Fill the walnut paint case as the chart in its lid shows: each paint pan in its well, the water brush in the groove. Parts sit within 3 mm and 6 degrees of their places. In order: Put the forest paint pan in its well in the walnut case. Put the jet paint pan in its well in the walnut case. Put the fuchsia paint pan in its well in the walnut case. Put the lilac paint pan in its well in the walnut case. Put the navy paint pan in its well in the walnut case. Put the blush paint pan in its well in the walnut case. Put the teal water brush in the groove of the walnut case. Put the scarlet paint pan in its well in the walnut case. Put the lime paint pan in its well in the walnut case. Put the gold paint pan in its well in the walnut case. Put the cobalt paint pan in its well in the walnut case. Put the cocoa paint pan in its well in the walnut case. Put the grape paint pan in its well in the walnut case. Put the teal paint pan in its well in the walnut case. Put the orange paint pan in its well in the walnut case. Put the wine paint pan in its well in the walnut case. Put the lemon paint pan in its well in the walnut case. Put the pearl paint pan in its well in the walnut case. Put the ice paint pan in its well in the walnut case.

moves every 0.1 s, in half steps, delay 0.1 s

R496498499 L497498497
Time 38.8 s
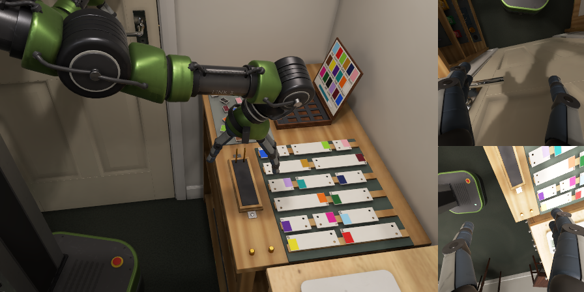C546 R519661395500600500599500486126t500425646i512574647m488574647e456579372 L405662539500600500401500514126t500575645i512426647m488426647e391626458

R500500497501502496500 L504498498500502500500
R507504495502504489500 L514496499503508500500
R516508488504506477500 L536494502504516498500
R527512478507510464500 L556492503507526498500
R520510462510512455500 L572490502507532498500
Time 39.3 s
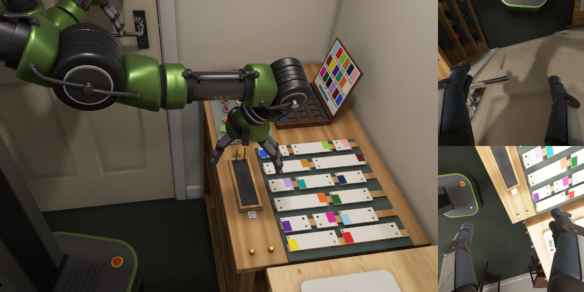C546 R521662394508600501598492484126t500425646i512574647m488574647e453584371 L409661539500600501402500520126t500575645i512426647m488426647e391626458

R502506443509514453500 L581490496506532500500
R482500429508514451500 L582490491503532500500
R454496412505512454500 L588490487501534498500
R426490399501508459500 L599488483501536498500
R399490394499506465500 L608488480501538498500
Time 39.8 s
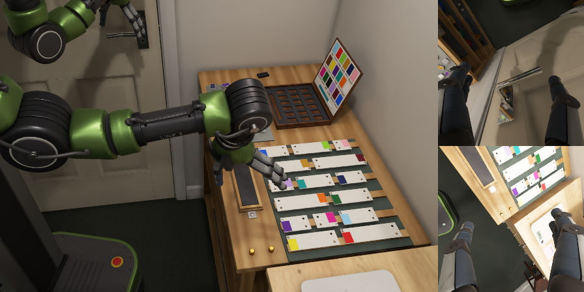C546 R520664381541591504588461473126t500425646i512574647m488574647e430609361 L427660538501600504410499543126t500575645i512426647m488426647e392626461

R386490396497506470500 L612488475498538499500
R377492404493504478500 L611488472498538499500
R373492411489502482500 L613486471498536499500
R367494421489500488500 L611488470497536500500
R363496429488500492500 L611488467496534502500
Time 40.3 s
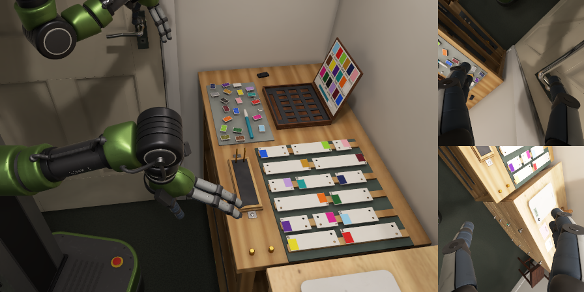C546 R498662361557582500579445473126t500425646i512574647m488574647e396624353 L449657533501600504423499564126t500575645i512426647m488426647e398625467

R358500438490500496500 L611488464496534502500
R354502445490500499500 L609488460494534500500
R352504454490500505500 L608488458493534502500
R351506464491500508500 L607488456492532503500
R351508471492502512500 L607488456493532505500
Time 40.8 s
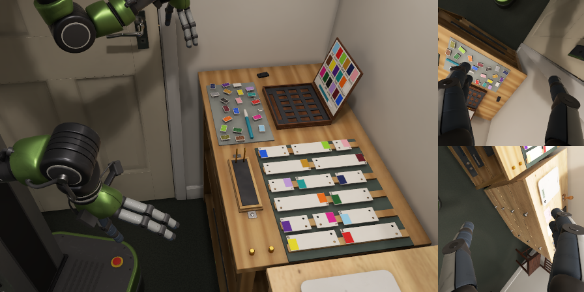C546 R465662347559581494578442478126t500425646i512574647m488574647e365625353 L476655525499600500444500583126t500575645i512426647m488426647e411623472

R350508478494502513500 L609488457493532505500
R349508485494500516500 L609488460495534503500
R348510492497500519500 L609488463497534500500
R347510499499500520500 L610488465498536499500
R347508505500502521500 L608488467498536499500
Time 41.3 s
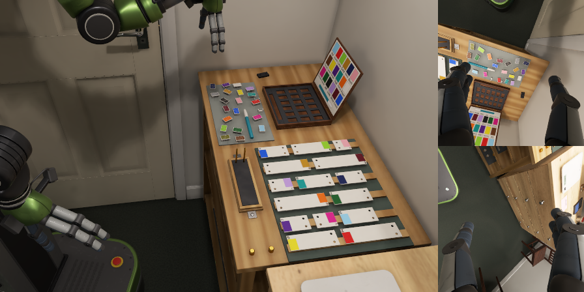C546 R433664343550586491584449480126t500425646i512574647m488574647e337617359 L500653516495600496467502594126t500575645i512426647m488426647e428618474

R357506509502502523500 L603490467498534499500
R373506512502502523500 L593490469498530499500
R401504510503502518500 L571492477498522499500
R431502509 L548492484498516499500
R459502504500500506500 L525496490
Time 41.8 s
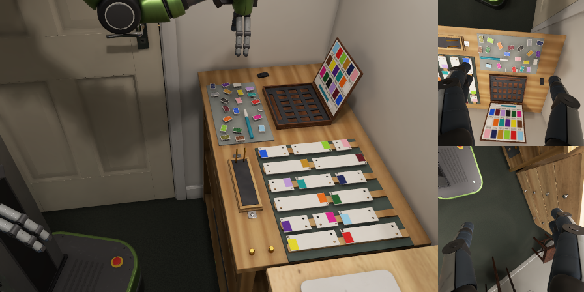C546 R405665346536593491590463478126t500425646i512574647m488574647e318603367 L520651510494600496488503599126t500575645i512426647m488426647e442611474

R480500501500500503500
hold
hold
L498498499
hold
R497500500
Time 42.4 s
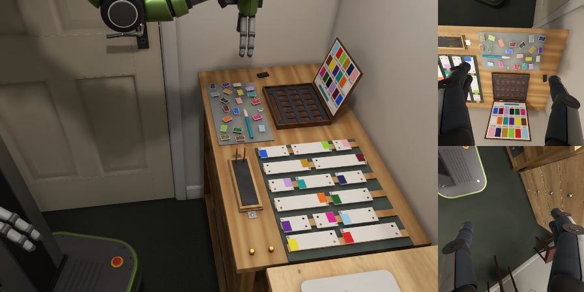C546 R402666346535593491591464478126t500425646i512574647m488574647e315601369 L523651509495600496491503600126t500575645i512426647m488426647e444609474

hold
hold
hold
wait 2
R497500497 L496496499
hold
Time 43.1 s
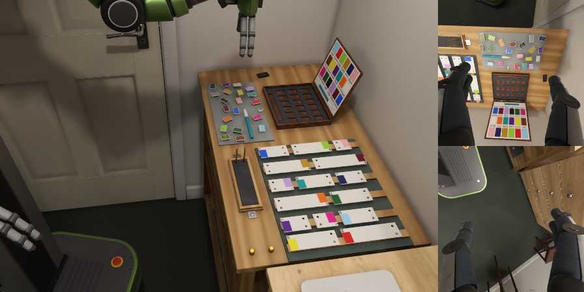C546 R402666346535593491591464478126t500425646i512574647m488574647e315601368 L523651509495600496491503600126t500575645i512426647m488426647e444609474

hold
R496500499
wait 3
L496498499
hold
L493498499 B501501499
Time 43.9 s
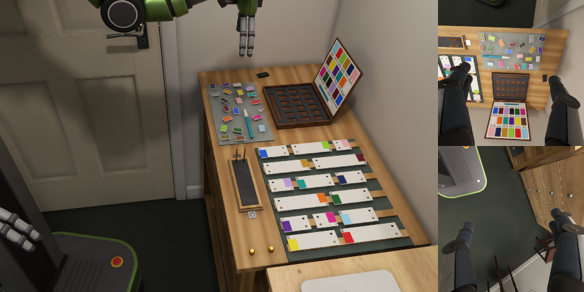C546 R402666346535593491591464478126t500425646i512574647m488574647e315600369 L522651509495600496491503600126t500575645i512426647m488426647e444609474

L489498501 B503502498
L486498501 B504502498
L485500503500498500500 B504502498
L483498501 B504503497
L477498502 B506503496
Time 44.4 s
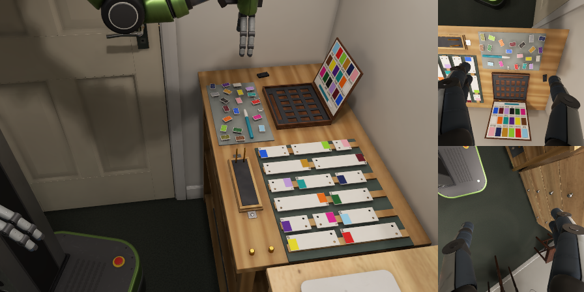C546 R403666346535593491591464477126t500425646i512574647m488574647e317600370 L523651509495600496491503600126t500575645i512426647m488426647e444610474

L473498504500498500500 B507503496
L472498502 B507504496
L469498503500498500500 B507505496
L465500504500498500500 B508505495
L464500506500496500500 B509505494
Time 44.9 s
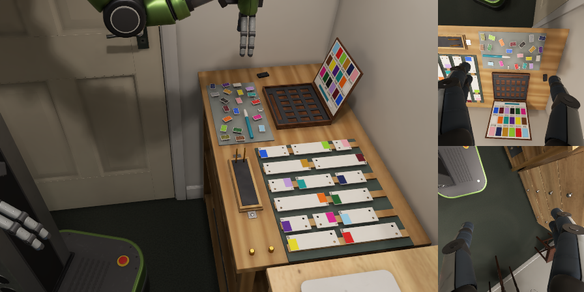C546 R406666347534593491590464476126t500425646i512574647m488574647e320600372 L523651509495600496491503600126t500575645i512426647m488426647e445613474

L462498505 B510506494
L459498505500496500500 B511506494
L457498506 B511506493
L455500505500496500500 B512507493
L453498504500496500500 B512507492
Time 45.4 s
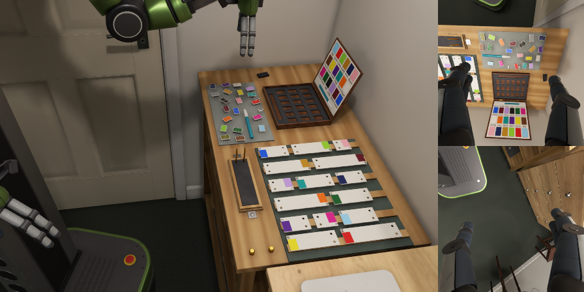C546 R411666349534593490590464474126t500425646i512574647m488574647e325600376 L523651509495600496491503600126t500575645i512426647m488426647e446616474

L451498507500496500500 B512507492
L448498508500496500500 B513507492
L447498507500496500500 B514508492
L445500506500496500500 B514508492
L447500508500496500500 B514508491
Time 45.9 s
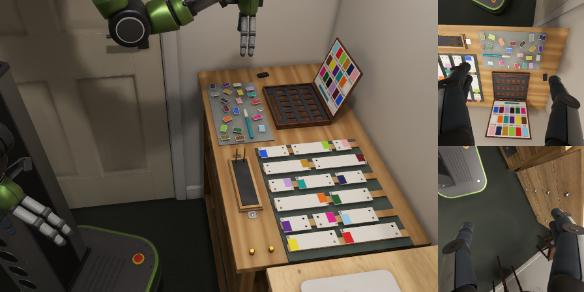C546 R416666350534593489589464471126t500425646i512574647m488574647e331600380 L523651509495600496491504600126t500575645i512426647m488426647e447620474

L444500508500496500500 B514508491
L443498508500496503500 B514509491
L441498507500496503500 B515509491
L443498508500494500500 B515508491
L443500509500494500500 B515508491
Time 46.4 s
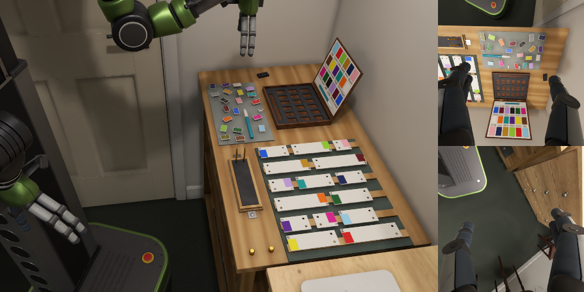C546 R423666352534593488588464468126t500425646i512574647m488574647e339600385 L523651509495600496492503600126t500575645i512426647m488426647e449623474

L442500507 B515509491
L442498507500496500500 B515509491
L441500509500496500500 B515508491
L442498508500494500500 B515508491
L444498506 B514508491
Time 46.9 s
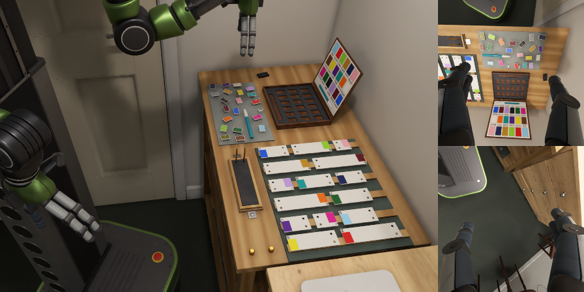C546 R429666354533593486587464465126t500425646i512574647m488574647e347600389 L523651509495600496491504600126t500575645i512426647m488426647e449625473

L444498507502496501500 B514509491
L444500507500496500500 B514508491
L445500509500496500500 B514508491
L446500507499496502500 B514508492
L449498507499496502500 B513508492
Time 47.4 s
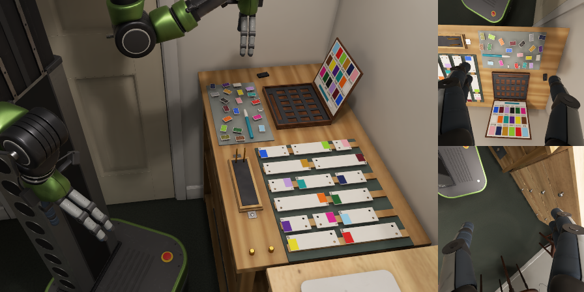C546 R436666355533593485585464462126t500425646i512574647m488574647e354600393 L523651509496600496491504600126t500575645i512426647m488426647e450626471

L452500507500496500500 B513507492
L452500507500496500500 B512507493
L453498505502496501500 B512507493
L455498507502496501500 B511506493
L458500506500496500500 B510506493
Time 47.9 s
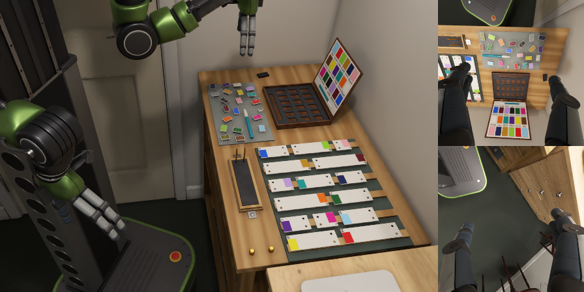C546 R441666356532593484584464460126t500425646i512574647m488574647e361600396 L523651510495600496491504600126t500575645i512426647m488426647e451626469

L461500504500496500500 B510506494
L461500504 B510506494
L466498504 B509505495
L469500504500498500500 B508504495
L470498505 B507504496
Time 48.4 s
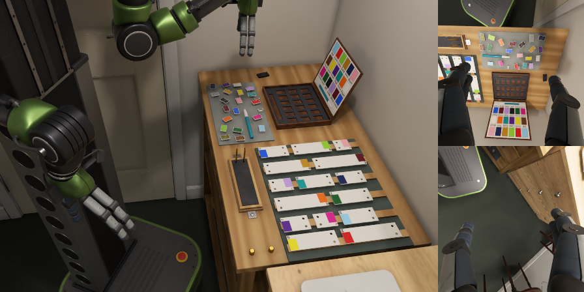C546 R446666356532593484583464458126t500425646i512574647m488574647e367600398 L523651510495600496491504600126t500575645i512426647m488426647e451625466

L471500503500496500500 B506504496
L476498503 B505503496
L480500503 B505503497
L483500503 B504503498
L486500502 B504502498
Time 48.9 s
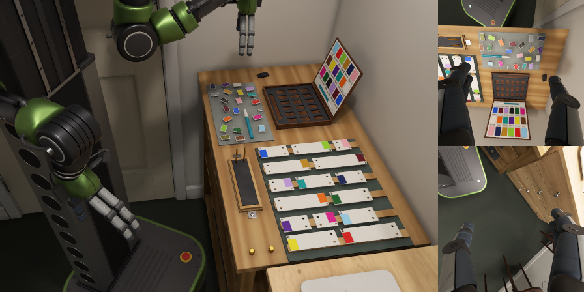C546 R448666356532593483583464457126t500425646i512574647m488574647e370600400 L522651510495600496491504600126t500575645i512426647m488426647e452624464

L490500502
L491498500 B502501499
hold
hold
hold
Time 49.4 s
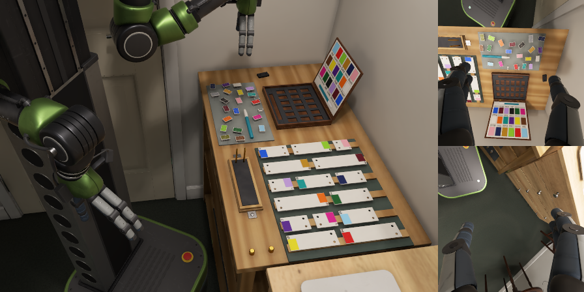C546 R449666356532593483582464456126t500425646i512574647m488574647e372600400 L522651510495600496491504600126t500575645i512426647m488426647e451624463

hold
hold
L505500498t500495500i500505500m500505500
L511502496t500488500i500512500m500512500
L519508494500502500500t500488500i500512500m500512500
L525516490501504498500t500489500i500511500m500511500
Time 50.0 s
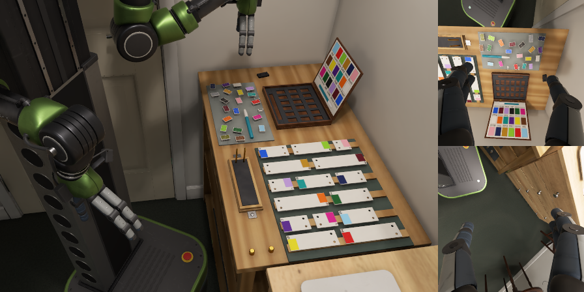C546 R449666356532593483582464456126t500425646i512574647m488574647e371600400 L522651510495600496491504600120t500569646i512432647m488432647e452624464

L529528483501508498500t500489500i500511500m500511500
L525538477501510498500t500489500i500511500m500511500
L521544472501510498500t500489500i500511500m500511500
L514548471502510496500t500489500i500511500m500511500
L508550471502510496500t500489500i500511500m500511500
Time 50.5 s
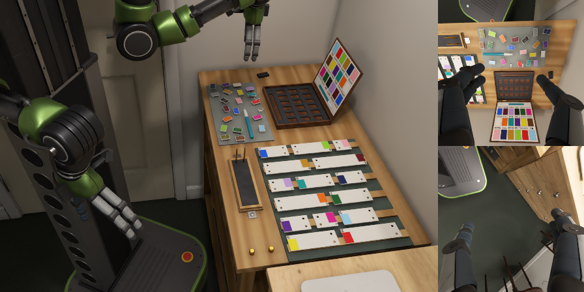C546 R449666357532593483582464456126t500425646i512574647m488574647e371600400 L528657506496600497497503600084t500551646i512450647m488450647e452624465

L505550471502510496500t500489500i500511500m500511500
L504550470499510497500t500489500i500512500m500512500
L503550472499510497500t500488500i500512500m500512500
L499552470501510498500t500488500i500512500m500512500
L498552472501510498500t500487500i500513500m500513500
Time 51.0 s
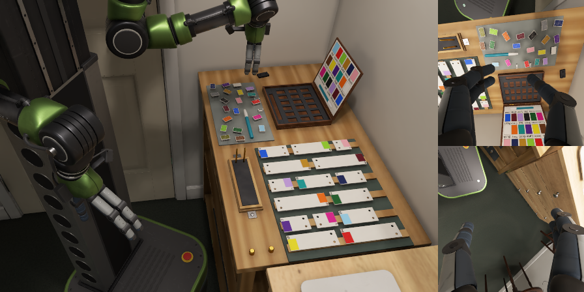C546 R449666356532593483582464456126t500425646i512574647m488574647e371600400 L529668500497600498504502600050t500534646i512467647m488467647e447623466

L497552471501510498500t500492498i500506499m500506499
L496552473501508498500t500497500i500503500m500503500
L494552472501508498500t500494498i500505498m500505498
L493550474501508498500t500486496i500511497m500511497
L492552476501506498500t500497499i500503499m500503499
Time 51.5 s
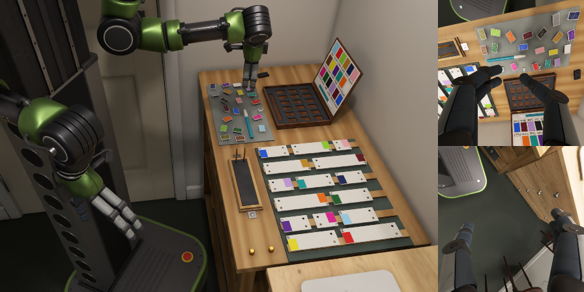C546 R449666356532593483582464456126t500425646i512574647m488574647e371600400 L529679494498600499511501599027t500522645i512478646m488478646e442622468

L492552476501506498500t500504502i500498502m500498502
L490552475501506498500i500496502m500496502
L490552475499506497500
L490552475498506499500i500499500m500499500
L489552477500504500500
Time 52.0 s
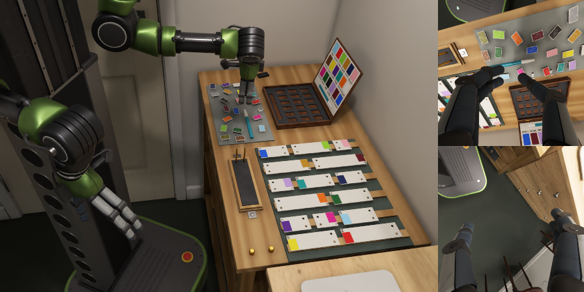C546 R449666356532593483582464456126t500425646i512574647m488574647e371600400 L527691489499600500516500599023t500521646i512480647m488480647e440621471

L488552476500504500500
L487552478501504498500
L486552479
L486550479
L485548481500502500500
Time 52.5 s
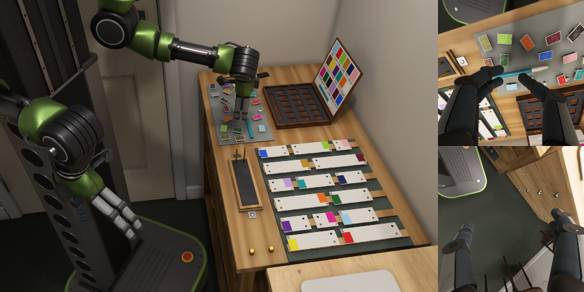C546 R449666356532593483582464456126t500425646i512574647m488574647e371600400 L524702484500600500519500598024t500521646i512480647m488480647e439621474

L487542482
L490532488
L493520492
hold
L499504497
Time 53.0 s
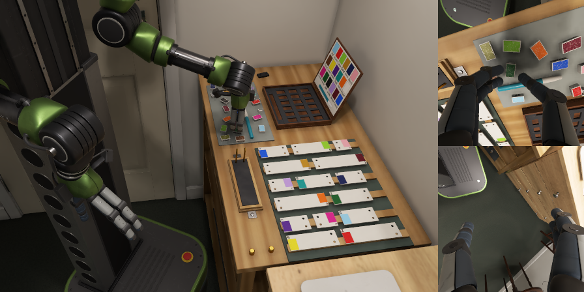C546 R449666356532593483582464456126t500425646i512574647m488574647e371600400 L522710481500600500520500598024t500521646i512480647m488480647e440621476

hold
hold
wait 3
L503500499
hold
hold
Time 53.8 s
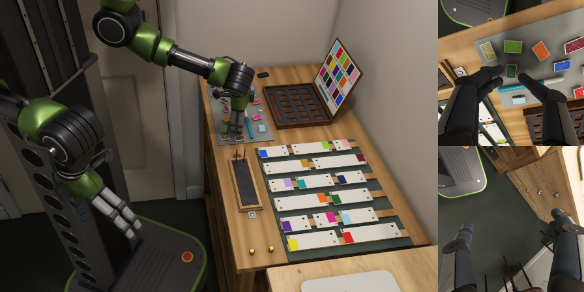C546 R449666356532593483582464456126t500425646i512574647m488574647e371600400 L522711480500600500520500598024t500521646i512480647m488480647e440621476

hold
L501506503
L500510504
L500518504
L499522502
L499522502
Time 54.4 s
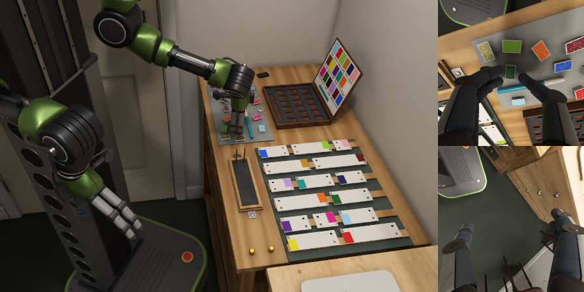C546 R449666356532593483582464456126t500425646i512574647m488574647e371600400 L522713481500600500520500598024t500521646i512480647m488480647e441621475

L500518500
hold
hold
L500502500
Lm500498501
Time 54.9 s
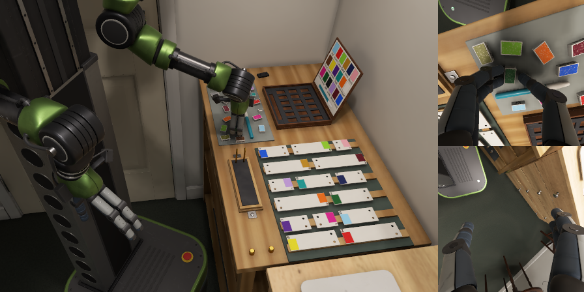C546 R449666357532593483582464456126t500425646i512574647m488574647e371600400 L522716481500600500520500598023t500521646i512480647m488481646e442622475

hold
Lt500501500m500498501
Lt500495500i500505500m500505500
hold
Li500505500
Lt500496499i500502499m500503499
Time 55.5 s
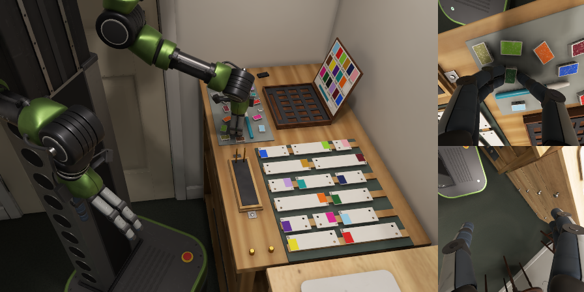C546 R449666356532593483582464456126t500425646i512574647m488574647e371600400 L522716481500600500520500598018t500519646i512483647m488483647e442622475

Lt500493498i500504499m500504499
hold
L501490498i500504499m500504499
L500472500t500494498
L503462504m500505498
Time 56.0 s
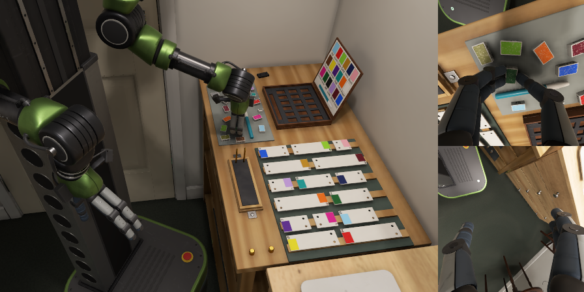C546 R449666357532593483582464456126t500425646i512574647m488574647e371600400 L522716481500600500520500598015t500517646i512484647m488484647e442622475

L508468511
L522478522500496500500
L540482540500490500500
L558486558500486500500
L570488574500482500500
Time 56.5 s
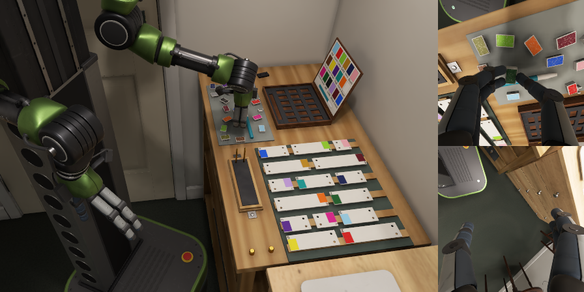C546 R449666356532593483582464456126t500425646i512574647m488574647e371600400 L525709484500600500518500598015t500516645i512484647m488484646e442622473

L578492582500480500500
L582494586500480500500
L583496589502480501500
L583498589502480501500
L583502589503478499500
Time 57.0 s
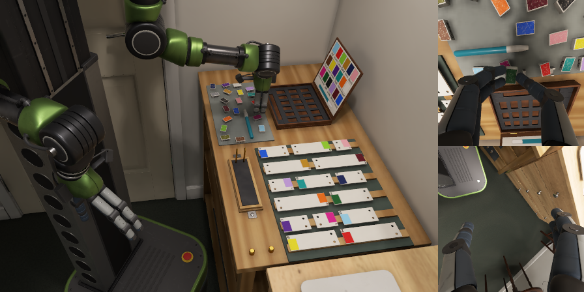C546 R449666356532593483582464456126t500425646i512574647m488574647e372600400 L541708501500600499504501600015t500516645i512484647m488484646e460625469

L581504588503478499500
L578506582503480499500
L570510574500484500500
L557512560500488500500
L539512542500492500500
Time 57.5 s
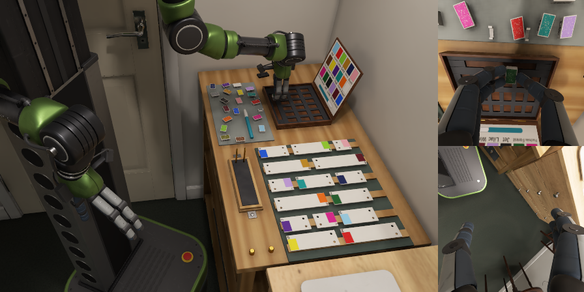C546 R449666357532593483582464456126t500425646i512574647m488574647e372600400 L559709520500600500489500599015t500516645i512484647m488484646e484624476

L521508524
L508504511
hold
hold
hold
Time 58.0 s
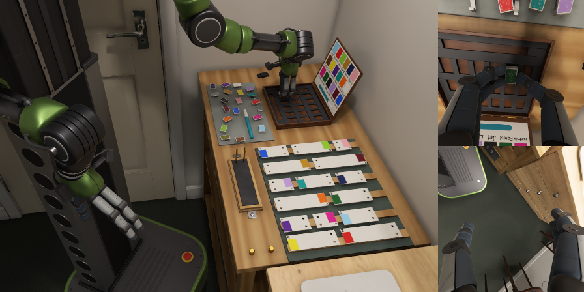C546 R449666357532593483582464456126t500425646i512574647m488574647e371600400 L564711526500600499485500599015t500516645i512484647m488484646e493622480

hold
L500504500
L500510500
L500514500
L500512500
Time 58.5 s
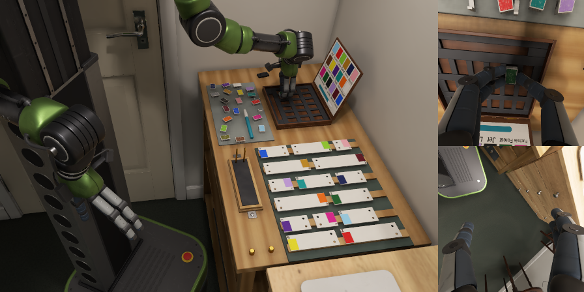C546 R449666357532593483582464456126t500425646i512574647m488574647e371600400 L564713526500600500485500599015t500516645i512484647m488484646e493622480

L500508500
hold
hold
hold
Li500505498
hold
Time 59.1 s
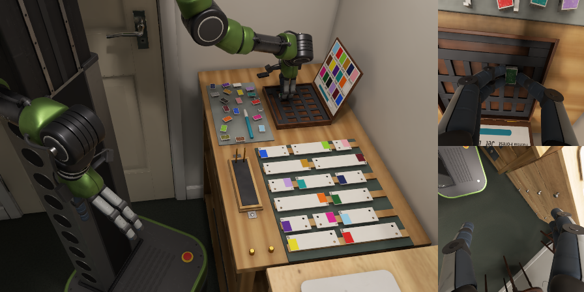C546 R449666357532593483582464456126t500425646i512574647m488574647e371600400 L565714526500600500485500599015t500516645i512484647m488484646e494622480

L496498498
hold
hold
hold
Lt500496499i500504499m500503499
L498496499t500499500i500501500m500501500
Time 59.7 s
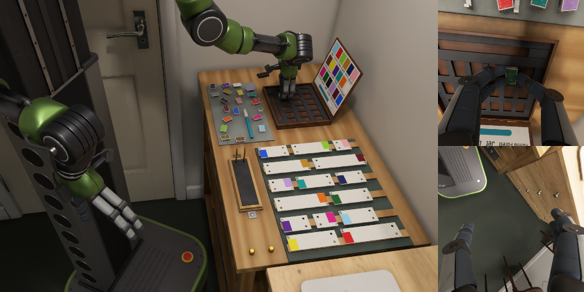C546 R449666357532593483582464456126t500425646i512574647m488574647e371600400 L564714526500600500485500599015t500516646i512484646m488484646e494622480

Lt500501500i500499500m500499500
Lt500502500i500498500m500498500
Lt500503500i500497500m500497500
Lt500504500i500496500m500496500
hold
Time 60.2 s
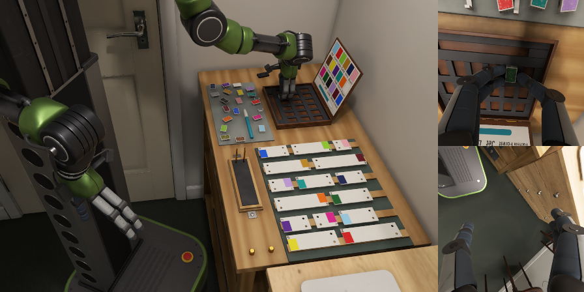C546 R449666357532593483582464456126t500425646i512574647m488574647e371600400 L564714526500600500485500599021t500520646i512482647m488482647e494622480

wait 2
Li500499500m500499500
hold
L498494499
L498490499
L495482497
L488474496501502498500
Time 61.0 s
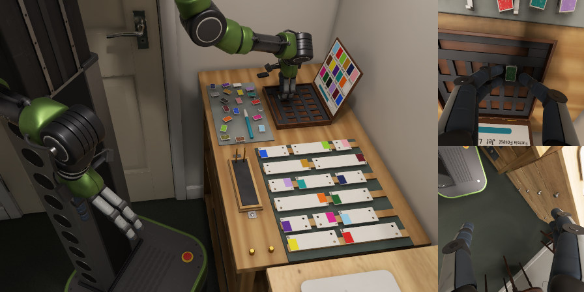C546 R449666357532593483582464456126t500425646i512574647m488574647e371600400 L564713526500600500485500599026t500522646i512479647m488479647e493622480

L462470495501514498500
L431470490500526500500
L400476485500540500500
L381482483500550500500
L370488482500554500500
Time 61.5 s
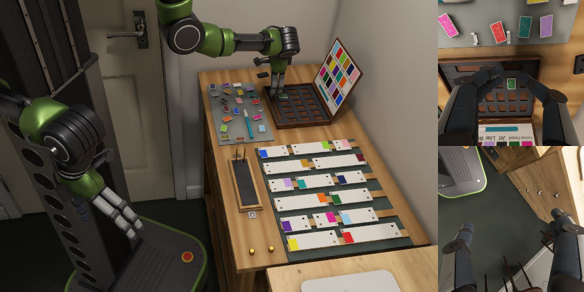C546 R450666357531593483583464456126t500425646i512574647m488574647e371600400 L552708524500600500502500600026t500522646i512479647m488479647e479625475

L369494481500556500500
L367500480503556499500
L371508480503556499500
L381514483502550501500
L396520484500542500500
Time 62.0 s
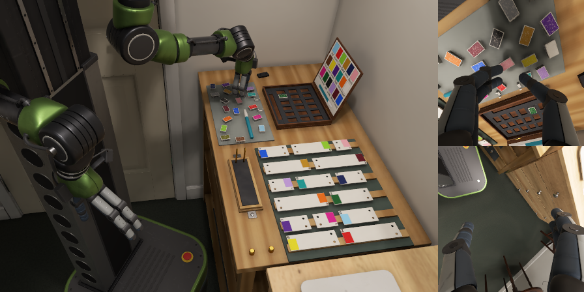C546 R449666357532593483582464456126t500425646i512574647m488574647e371600400 L524707520500600500542500591026t500522646i512479647m488479647e452623459

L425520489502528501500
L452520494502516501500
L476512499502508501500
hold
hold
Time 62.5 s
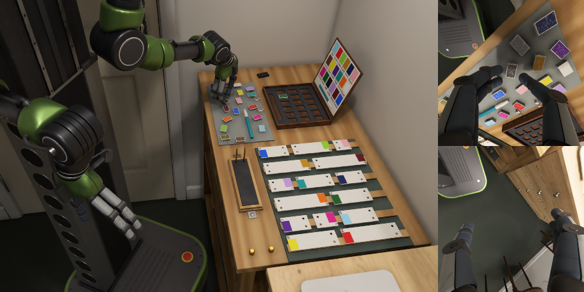C546 R449666356532593483582464456126t500425646i512574647m488574647e371600400 L511711518500600500557500582026t500522646i512479647m488479647e446620447

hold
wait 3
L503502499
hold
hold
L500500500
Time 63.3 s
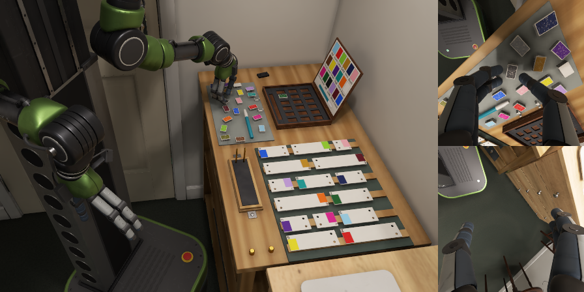C546 R449666356532593483582464456126t500425646i512574647m488574647e371600400 L511711518500600500557500582026t500522646i512479647m488479647e446620447

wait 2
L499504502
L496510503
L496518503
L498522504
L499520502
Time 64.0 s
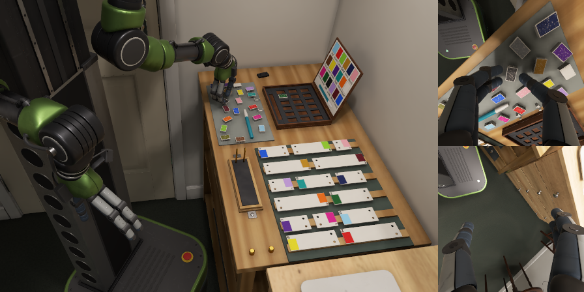C546 R449666356532593483582464456126t500425646i512574647m488574647e371600400 L510713519500600500557500582026t500522646i512479647m488479647e447620447

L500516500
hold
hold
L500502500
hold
